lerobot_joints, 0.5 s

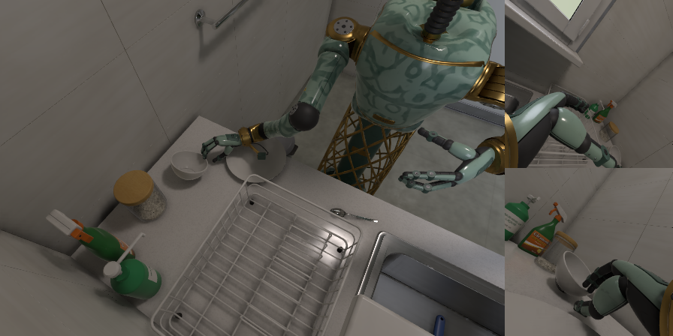R joints 74 -6 -36 97 44 74 54, 407 -419 35, 63 -40 -67, 37 -60 71, 25, tips 13 21 104, 18 58 105, 3 58 106. L joints 133 75 58 138 63 12 -46, 366 60 354, 1 -99 -11, -99 -3 14, 81, tips 13 10 103, 18 -89 104, 3 -89 105. Torso joints 692. Camera 735 -46 751, -43 -28 -86, -51 86 -2
{"right_j1.pos": 74.2, "right_j2.pos": -5.5, "right_j3.pos": -35.7, "right_j4.pos": 96.6, "right_j5.pos": 43.6, "right_j6.pos": 73.9, "right_j7.pos": 53.5, "right_grip.pos": 31, "right_thumb_x.pos": 12.6, "right_thumb_y.pos": 20.9, "right_thumb_z.pos": 104.5, "right_index_x.pos": 17.7, "right_index_y.pos": 58.5, "right_index_z.pos": 105.5, "right_middle_x.pos": 3.5, "right_middle_y.pos": 58.2, "right_middle_z.pos": 105.6, "left_j1.pos": 132.9, "left_j2.pos": 75.3, "left_j3.pos": 57.8, "left_j4.pos": 137.9, "left_j5.pos": 63.4, "left_j6.pos": 11.6, "left_j7.pos": -46.4, "left_grip.pos": 100, "left_thumb_x.pos": 12.7, "left_thumb_y.pos": 10.3, "left_thumb_z.pos": 103.3, "left_index_x.pos": 17.8, "left_index_y.pos": -89.0, "left_index_z.pos": 104.3, "left_middle_x.pos": 3.4, "left_middle_y.pos": -89.5, "left_middle_z.pos": 105.3, "t1.pos": 692.4}

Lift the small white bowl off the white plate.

{"right_j1.pos": 74.2, "right_j2.pos": -5.3, "right_j3.pos": -35.8, "right_j4.pos": 96.7, "right_j5.pos": 43.3, "right_j6.pos": 74.1, "right_j7.pos": 53.9, "right_grip.pos": 28, "right_thumb_x.pos": 12.7, "right_thumb_y.pos": 23.4, "right_thumb_z.pos": 104.5, "right_index_x.pos": 17.7, "right_index_y.pos": 54.5, "right_index_z.pos": 105.5, "right_middle_x.pos": 3.5, "right_middle_y.pos": 55.2, "right_middle_z.pos": 105.9, "left_j1.pos": 132.9, "left_j2.pos": 75.2, "left_j3.pos": 57.9, "left_j4.pos": 137.9, "left_j5.pos": 63.4, "left_j6.pos": 11.6, "left_j7.pos": -46.4, "left_grip.pos": 100, "left_thumb_x.pos": 12.7, "left_thumb_y.pos": 10.3, "left_thumb_z.pos": 103.3, "left_index_x.pos": 17.8, "left_index_y.pos": -89.0, "left_index_z.pos": 104.3, "left_middle_x.pos": 3.4, "left_middle_y.pos": -89.5, "left_middle_z.pos": 105.3, "t1.pos": 692.4}
